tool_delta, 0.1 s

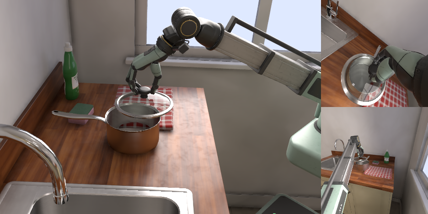R -29 469 939, 0 100 0, -100 0 -3, 32, tips 15 24 124, 22 71 126, 3 70 125, -12 65 122. Camera 662, 2 49 87, 100 -4 0

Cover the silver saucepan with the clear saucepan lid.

R485532519499500500485t502522493i499484496m501492498r500500500
